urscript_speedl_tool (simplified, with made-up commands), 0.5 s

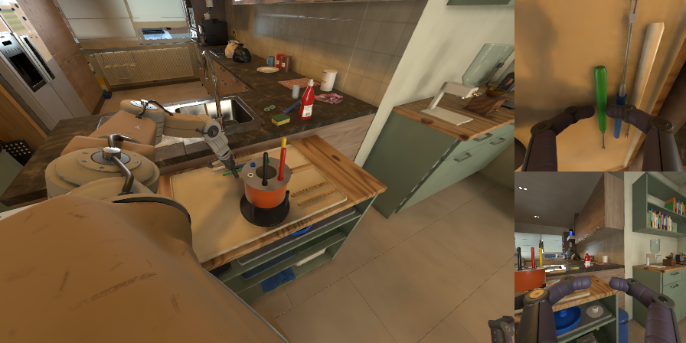R 419 366 56, 5 -24 97, 100 6 -4, 23, tips 0 -20 130, 0 19 130. L -104 581 634, 20 93 30, -40 -20 89, 14, tips 0 16 130, 0 -15 131. Base. Head 50 42. Camera 591, 0 67 74, 100 0 0

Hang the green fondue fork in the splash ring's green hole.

right: speedl(in_tool([0.000, 0.000, 0.000, 0.00, 0.00, 0.00]), a=5)
right: rq_move(209)
right: set_thumb([0.000, 0.000, 0.000])
right: set_index([0.000, 0.000, 0.000])
left: speedl(in_tool([0.001, -0.005, 0.003, 0.00, 0.00, 0.00]), a=5)
left: rq_move(226)
left: set_thumb([0.000, 0.000, 0.000])
left: set_index([0.000, 0.000, 0.000])
set_base([0.000, 0.000, 0.000])
set_head([0.00, 0.00])
